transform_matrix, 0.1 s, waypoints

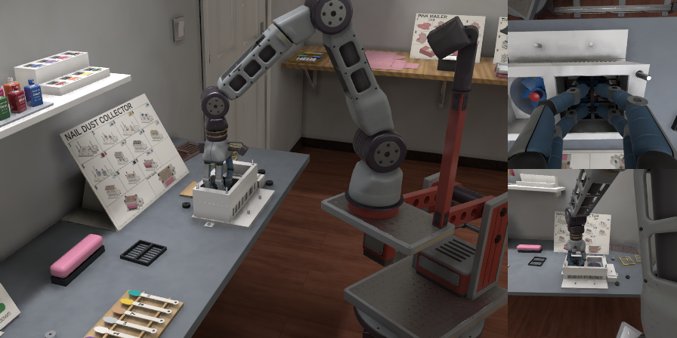R 736 -213 862, -2 3 -100, 83 56 0, 9, tips 18 -13 147, 18 12 146, -18 14 146, -18 -13 146. Base. Camera 1489 954 1530, -55 -73 -40, -80 60 0
matrix: -0.558 0.830 -0.018 0.736 0.829 0.558 0.030 -0.213 0.035 0.002 -0.999 0.862; gripper: 0.009; thumb: 0.018 -0.013 0.147; index: 0.018 0.012 0.146; middle: -0.018 0.014 0.146; ring: -0.018 -0.013 0.146
base: 0.000 0.000 0.000

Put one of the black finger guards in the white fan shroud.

matrix: -0.558 0.830 -0.017 0.743 0.829 0.558 0.030 -0.212 0.034 0.003 -0.999 0.891; gripper: 0.012; thumb: 0.019 -0.014 0.147; index: 0.018 0.014 0.146; middle: -0.018 0.016 0.147; ring: -0.018 -0.016 0.147
base: -0.001 0.000 0.000
